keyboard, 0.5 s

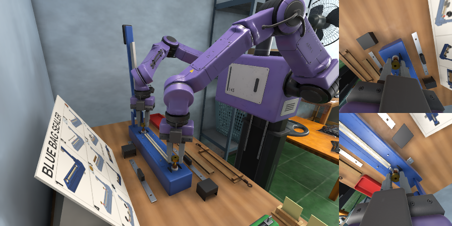R -106 326 684, 0 100 0, -99 0 12, 24. L 28 327 445, 0 100 0, -99 0 12, 24. Base. Camera 1231, 1 37 93, 100 -3 0

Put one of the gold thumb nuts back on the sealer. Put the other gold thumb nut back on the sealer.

R> f10 x10 L> a1 f11 x10
